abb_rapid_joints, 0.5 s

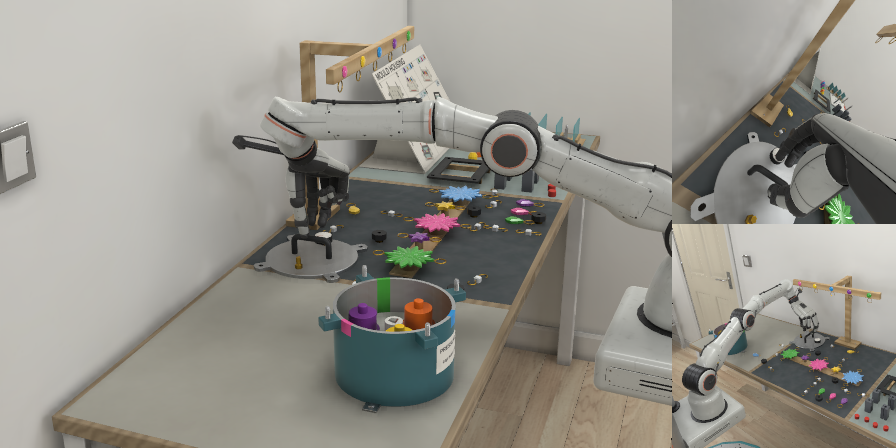R joints -13 61 32 -74 114 61, 814 38 83, 0 0 -100, 8 -100 0, 41, tips 22 36 177, 34 98 178, 9 98 178, -14 57 94, -31 55 84. Torso joints 374. Base. Camera -49 1576 790, 43 -82 -37, -89 -45 -3
MoveAbsJ [-13.2,60.6,31.8,-74.3,114.0,60.9], vmax, fine, tool0;
g_MoveTo 40.7;
Set_thumb [21.6,35.6,176.8];
Set_index [33.6,97.5,177.9];
Set_middle [8.9,97.7,177.9];
Set_ring [-13.9,57.2,94.2];
Set_little [-30.5,55.3,84.4];
Set_torso [374.3];
Set_base [0.0,0.0,0.0];

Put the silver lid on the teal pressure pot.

MoveAbsJ [-13.2,60.5,34.6,-72.7,111.0,64.1], vmax, fine, tool0;
g_MoveTo 32.2;
Set_thumb [21.6,41.6,176.8];
Set_index [33.6,93.5,177.9];
Set_middle [8.9,92.7,177.9];
Set_ring [-14.8,56.8,93.9];
Set_little [-30.4,56.0,84.0];
Set_base [0.1,0.1,0.0];
